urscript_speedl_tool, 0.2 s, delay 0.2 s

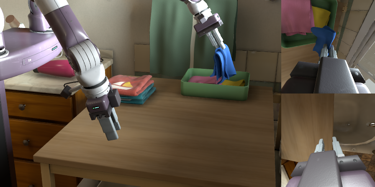R -76 463 981, 27 95 17, -10 20 -97, 30. L 302 379 1545, 49 85 -20, 79 -53 -31, 9. Base. Camera 1383, 0 34 94, 100 1 0

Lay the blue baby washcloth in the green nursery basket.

speedl(in_tool([0.000, 0.000, 0.000, 0.00, 0.00, 0.00]), a=5) # right
rq_move(173) # right
speedl(in_tool([0.065, 0.024, 0.042, -0.16, 0.07, -0.09]), a=5) # left
rq_move(239) # left
set_base([0.000, 0.000, 0.00])
